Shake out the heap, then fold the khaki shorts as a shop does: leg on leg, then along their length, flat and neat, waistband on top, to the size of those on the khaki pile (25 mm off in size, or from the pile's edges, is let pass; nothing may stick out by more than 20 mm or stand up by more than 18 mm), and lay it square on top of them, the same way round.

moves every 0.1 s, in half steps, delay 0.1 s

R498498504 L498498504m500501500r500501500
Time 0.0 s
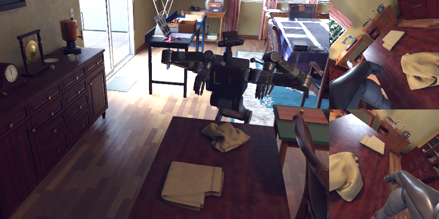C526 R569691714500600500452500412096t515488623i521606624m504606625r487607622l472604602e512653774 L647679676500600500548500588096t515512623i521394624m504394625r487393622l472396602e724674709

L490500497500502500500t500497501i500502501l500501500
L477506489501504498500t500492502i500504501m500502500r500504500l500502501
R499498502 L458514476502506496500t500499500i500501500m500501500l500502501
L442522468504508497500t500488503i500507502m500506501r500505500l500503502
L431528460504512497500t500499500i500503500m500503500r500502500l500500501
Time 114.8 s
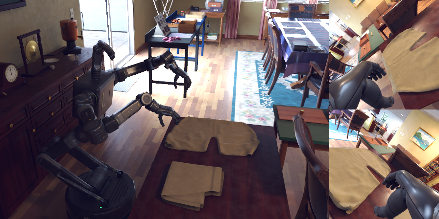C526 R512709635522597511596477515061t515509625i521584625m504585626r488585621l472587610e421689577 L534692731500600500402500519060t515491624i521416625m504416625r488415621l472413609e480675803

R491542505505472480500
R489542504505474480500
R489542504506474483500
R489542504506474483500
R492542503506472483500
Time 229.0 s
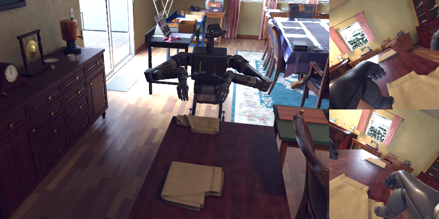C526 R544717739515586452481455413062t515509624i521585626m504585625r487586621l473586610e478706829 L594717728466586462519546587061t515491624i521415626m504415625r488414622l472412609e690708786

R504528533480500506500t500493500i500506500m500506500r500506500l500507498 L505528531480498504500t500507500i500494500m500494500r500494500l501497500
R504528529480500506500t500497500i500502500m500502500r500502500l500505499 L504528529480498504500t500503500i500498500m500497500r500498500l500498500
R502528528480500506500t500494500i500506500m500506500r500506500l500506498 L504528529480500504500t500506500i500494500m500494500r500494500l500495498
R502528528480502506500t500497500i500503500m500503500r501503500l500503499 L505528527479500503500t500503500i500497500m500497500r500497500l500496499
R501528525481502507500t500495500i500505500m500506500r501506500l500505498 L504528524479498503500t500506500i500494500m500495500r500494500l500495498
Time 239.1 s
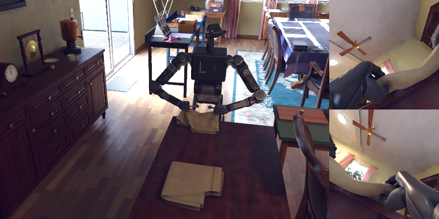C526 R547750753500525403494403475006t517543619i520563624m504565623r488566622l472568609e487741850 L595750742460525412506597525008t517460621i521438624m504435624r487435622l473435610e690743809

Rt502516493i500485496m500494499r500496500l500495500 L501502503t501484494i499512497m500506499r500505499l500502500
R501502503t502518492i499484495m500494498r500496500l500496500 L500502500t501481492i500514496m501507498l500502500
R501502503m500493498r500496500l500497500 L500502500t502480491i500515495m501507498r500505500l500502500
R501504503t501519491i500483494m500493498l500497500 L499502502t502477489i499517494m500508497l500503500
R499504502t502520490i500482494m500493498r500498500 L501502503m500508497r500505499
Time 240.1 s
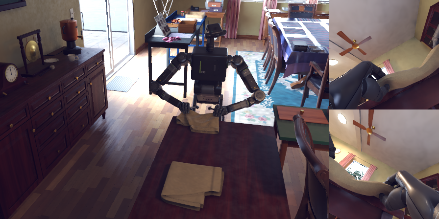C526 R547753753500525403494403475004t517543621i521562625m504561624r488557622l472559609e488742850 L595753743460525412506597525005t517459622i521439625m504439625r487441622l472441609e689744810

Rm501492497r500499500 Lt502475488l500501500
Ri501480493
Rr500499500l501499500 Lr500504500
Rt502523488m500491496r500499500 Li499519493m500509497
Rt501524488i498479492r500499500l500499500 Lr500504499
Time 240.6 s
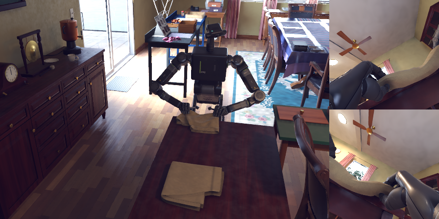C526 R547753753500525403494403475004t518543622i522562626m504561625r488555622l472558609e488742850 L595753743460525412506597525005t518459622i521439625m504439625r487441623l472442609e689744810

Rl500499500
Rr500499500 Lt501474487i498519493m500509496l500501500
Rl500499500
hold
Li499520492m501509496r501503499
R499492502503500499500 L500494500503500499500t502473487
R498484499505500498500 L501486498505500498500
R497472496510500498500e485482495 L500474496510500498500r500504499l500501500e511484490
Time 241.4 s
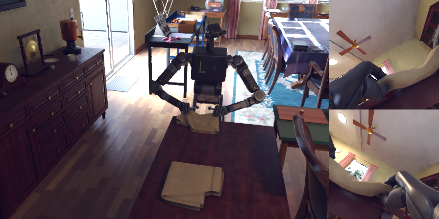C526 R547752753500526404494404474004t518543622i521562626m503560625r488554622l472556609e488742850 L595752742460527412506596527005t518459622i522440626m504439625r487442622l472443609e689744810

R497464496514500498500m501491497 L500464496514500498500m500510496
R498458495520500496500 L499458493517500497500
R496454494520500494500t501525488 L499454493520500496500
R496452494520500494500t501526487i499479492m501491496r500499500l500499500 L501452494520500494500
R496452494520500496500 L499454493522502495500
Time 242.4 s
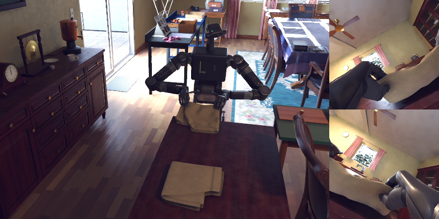C526 R546733749504558419487420442003t517542622i517561626m503558625r488552622l472555609e479728844 L595733738463558427513581558005t518460623i522440626m504440625r487444622l472444609e694730800

R497458492521500497500 L499456493522500495500
R499456493522500495500 L501456494522500495500i497520492
R500454496520500494500 L501456494520500496500m500510496r501503499l500501500
R501454498520500494500 L499456497520500496500
R499454497522500495500 L501452498522500495500e490452471
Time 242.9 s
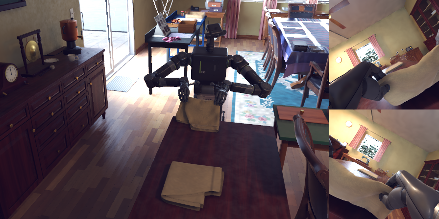C526 R545723747506572431484432428003t517542623i516561626m503557625r488552622l472554609e478719837 L594723736465572439516568571004t517460623i520440626m503441625r487444622l472445609e693721793

R500452500522500495500 L501452498522500495500t502471485r500503499e490450471
R498450499520502494500 L501450498520500494500e489450472
R500452500520500494500 L500452500520500494500
R498450499522500495500 L500448500522500495500
R500448500522500495500e505452471 L500450500522500495500
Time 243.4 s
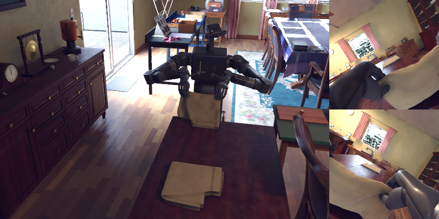C526 R545712747509583446482448417003t517541623i516560626m503557625r488552622l472554609e478709830 L594712736468583455518552583004t517460623i520440626m503441625r487445622l472445609e690709786

R500450500521500497500 L503452499520498494500
R500452500520500496500 L502454501520498496500
R500454500520500494500 L500452500520500496500
R500456504520500494500 L501454503520500496500
R500454509518500495500t503528486 L502454510520500496500
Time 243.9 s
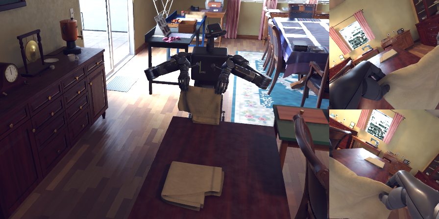C526 R545702747513591460480463409002t517541623i516560626m503557625r488552622l472554609e480700825 L594702736472591469520538591004t517461623i520441626m503442625r487445622l472445609e686701782

R503454517517500497500 L504456520518500495500i500520492
R506456525517500497500 L506456525518500495500
R508458530517500497500m501492496 L508458528517500497500t502470485e490462493
R507462532518500495500r500499500 L509462531517500497500
R507468532517500497500 L509468533515500496500i498520492
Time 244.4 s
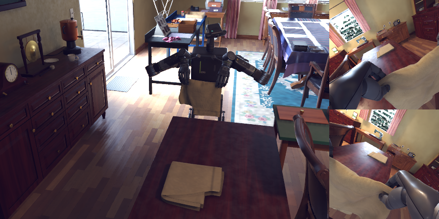C526 R547691754516596476480480404002t517541623i516560626m504557625r488552622l472554609e483691819 L596691743475596485521520596004t517461623i522441626m503442625r487445622l472445609e682690779

R507474532515502496500 L507474532515500496500
R509478533512502497500e504474495 L507478532513500495500
R509480536512500497500e499470502 L508480535512500497500m501509496l500501500
R509482537512500499500e494464508 L509480537510500498500r500503499e502476501
R510484540510500498500e492462512 L511484541510500498500e511468505
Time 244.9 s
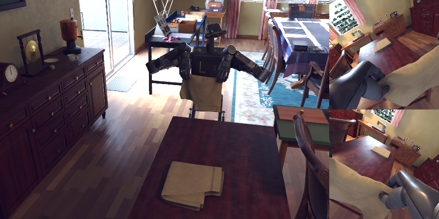C526 R548686762518598488479492403002t517541623i516560626m504557625r488551622l472554609e484683819 L598686752477597496521509597004t517461623i519441626m503442625r487445622l472446609e680684779

R509486542510500498500e489462514 L511486541511500496500e518464509
R509488542510500498500e489462519 L510488540510500498500e517460510
R508492535510500498500e490468517 L507492537508500497500e512468508
R507494528e494474513 L506496529507500499500
R504498520504500500500i504478492e497486507 L505498518
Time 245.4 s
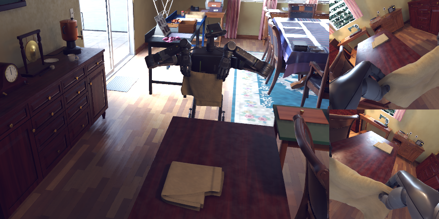C526 R550684772520598495479499402002t517541623i516560626m504557625r488551622l472554609e481675823 L600684761479598503521501598004t517461623i519441626m503442625r487446622l472446609e684676781

L503496508
Rt502529485
Rm501491496l500499500
hold
hold
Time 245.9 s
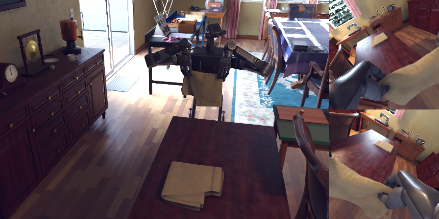C526 R551684773520598496478500402003t520541623i524560626m505557625r488551622l472553609e481674824 L600684762479598504521500598004t517461624i519441626m503442625r487446622l472446609e684676781

hold
B500497502
B500490507
B499480515
B499470522
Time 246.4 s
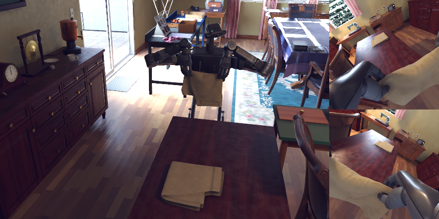C526 R550684772519598496480500402003t521541623i524560626m505557625r488551622l472553609e478674822 L600684762479598504519500598004t517461623i519441626m503442625r487446622l472446609e682676783

B499462528
B499454534
L499498502501500498500 B499447540
B499441544
B499437547
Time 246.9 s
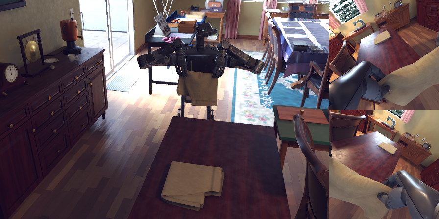C526 R541684772520598498491500400003t521541623i524560626m505557625r488551622l472553609e466674814 L591684767479598502509500600004t516461623i519441626m503442625r487446622l472446609e673676795

B499433550
B500430552
B500429553
B500429553
B500431552
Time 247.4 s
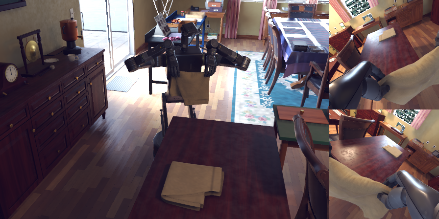C526 R525684767520598502511500401003t521541623i524560626m505557625r488551622l472553609e443674792 L575684773479598498488500599004t516461623i519441626m503442625r487446622l472446609e648676818

B500433550
B499436548
B499441544
B499448539
B499455534
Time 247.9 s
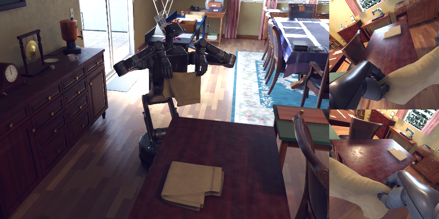C526 R512684761519598506528500404002t521541623i524560626m505557625r488551622l472553609e428674773 L561684775480598494472500596004t516461623i519441626m503442625r487446622l472446609e627676832

B499462528
B499470522
B499479515
B500489508
B500496503
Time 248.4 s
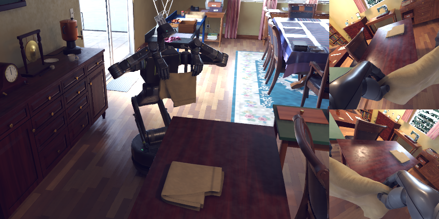C526 R507684758519598507534500406002t521541623i524560626m505557625r488551622l472553609e422674763 L555684775481598493465500594004t516461623i519441626m504442625r487446622l472446609e616676837

B501495504
B502488508
B503479512
R488498497501500498500 B504472516
R490498497 B505465520
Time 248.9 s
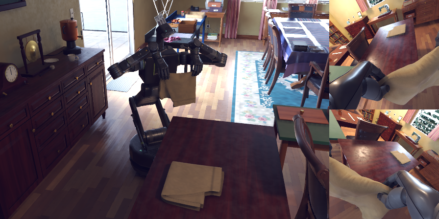C526 R506684755518598507537500407002t521541623i524560626m505557625r488551622l472553609e419674757 L553684774480598492463500593004t516461623i519441626m504442625r487446622l472446609e611676836

B507459524
B507454527
B508449530
B510444534
B511440536
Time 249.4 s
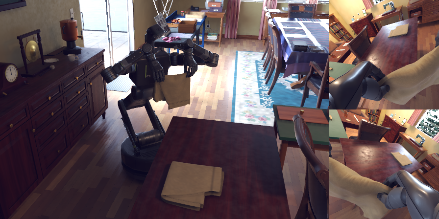C526 R497684744518598509547500411002t521541623i524560626m505557625r488551622l472553609e411674737 L542684767481598490453500588004t516461623i519441626m504442625r487446622l472446609e593676836

B511436538
B512432540
B513429542
B513427543
B513427544
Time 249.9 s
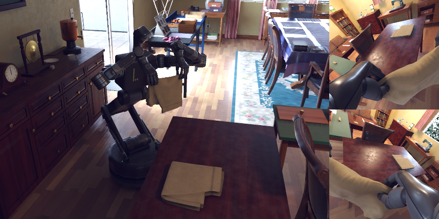C526 R486684725516598512559500419002t521541623i524560627m505557625r488551622l472553609e402674707 L527684755483598488441500581004t516461623i519441626m504442625r487446622l472446609e569676831

B513426544
B513427543
B513427543
B513429543
B512431541
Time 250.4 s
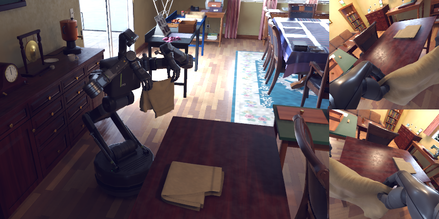C526 R478684705514598514571500429002t521541623i524560627m505557625r488551622l472553609e398674673 L514684741485598485429500571004t516461623i519441626m504442625r487446622l472446609e543676822

Lt503469485 B511435538
B511439536
B510442535
Li501521491 B509447532
B508452529
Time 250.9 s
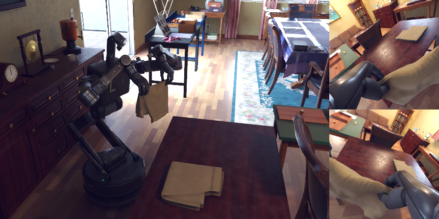C526 R474684687512598516579500439002t522541623i524560627m505557625r488551622l472553609e398674646 L504684727487598484421500561004t516461624i520441626m504442625r487446622l472446609e523676811

Ri496478491 B507458525
B506464521
Lm501510496 B504471517
Lt502468484 B503478513
B502485509
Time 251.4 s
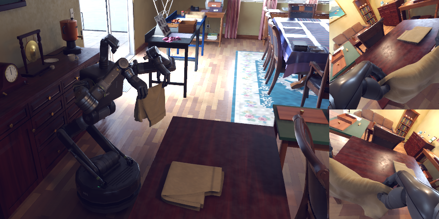C526 R472684677511598517583500445002t522541623i524560627m505557625r488551622l472553609e400674632 L500684719488598483417500555004t517461624i523442626m504442625r487446622l472446609e514676805

Lr501503499 B502492505
B501496502
B502494502
B504488504
B507480506
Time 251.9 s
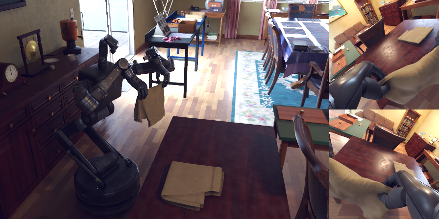C526 R472684675511598517584500446002t522541623i524560627m505557625r488551622l472553609e400674626 L500684717489598482416500554004t518461624i523442626m504442625r487446622l472446609e511676802

B509473508
L496498494 B512467509
B514461511
B516455513
B518450516
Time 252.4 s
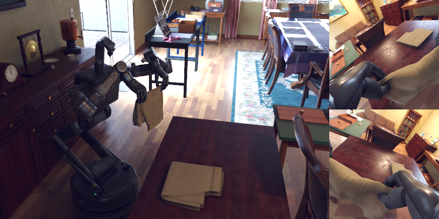C526 R472684659510598517586500449002t522541623i524560627m505557625r488551622l472553609e401674608 L498684702489598482414500551004t518461624i523442626m504442625r487446622l472446609e505676787

B520446517
B522442518
B523438518
B524434520
B525432520
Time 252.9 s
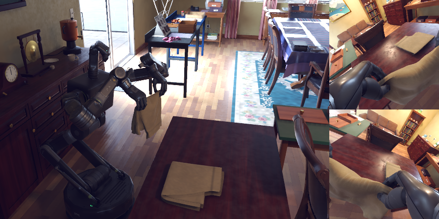C526 R472684632509598518589500455002t522541623i524560627m505557625r488551622l472553609e406674577 L495684677490598481411500545004t518461624i523442626m504442625r487446622l472446609e498676763

B526430521
B527428521
B526428522
Ll501501500 B527428522
B526429522
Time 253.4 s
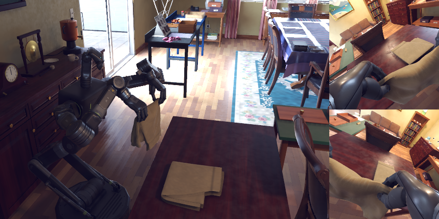C526 R475684600508598519592500462002t522541623i524560627m505557625r488551622l472553609e413674540 L494684647492598481407500538004t517461624i523442626m504442625r487446622l472446609e490676733

B526431521
B525433520
B524435519
B523437519
B521442518
